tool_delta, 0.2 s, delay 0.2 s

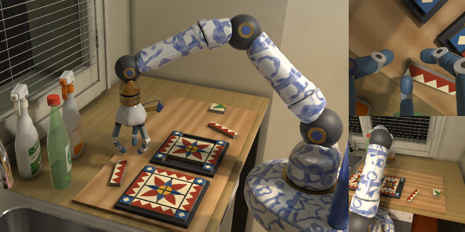R -102 659 1079, 3 100 2, -12 2 -99, 39, tips 0 -27 146, 24 14 146, -24 13 146. Base. Camera 725, 2 45 89, 100 -4 0

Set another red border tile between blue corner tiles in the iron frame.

R473532515498496494501t500500500i500500500m500500500 B500500500
